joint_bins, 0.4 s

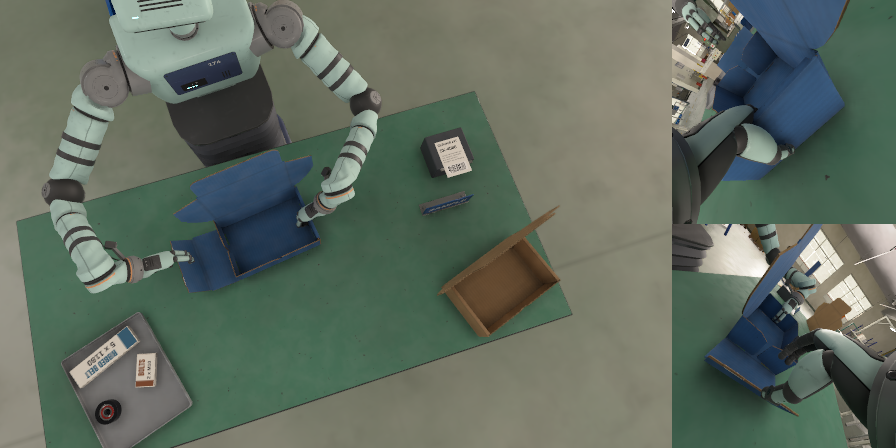R joints 51 56 -18 84 138 -102 -27, 535 -242 131, 2 22 -98, 7 97 22, 44, tips 13 11 105, 18 67 105, 4 68 105. L joints 53 42 -35 92 107 -92 -14, 520 130 21, 0 7 -100, -10 99 7, 4, tips 12 -39 103, 18 -55 104, 3 -57 103. Torso joints 194. Base. Camera 856 76 1259, -23 9 -97, 37 93 0

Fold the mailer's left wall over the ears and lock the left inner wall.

103 126 157 76 175 110 78 140 128 128 128 128 128 128 128 128 128 128 128 128 128 128 128 128 0 128 128 128 128 128 128 128 128 128 128 128 128 128
